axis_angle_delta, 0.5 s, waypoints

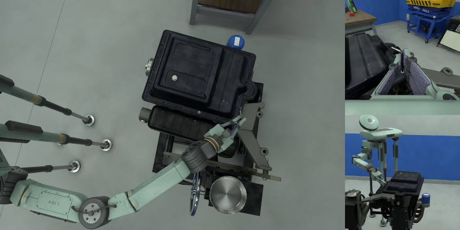R 513 831 1012, -7 93 -35, 100 8 0, 4. Camera 476 552 1885, -14 9 -99, 56 83 0

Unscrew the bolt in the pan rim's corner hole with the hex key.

position: 0.1 0.0 0.7; rotation: 0.10 0.05 0.99 7.5; gripper: 0.0
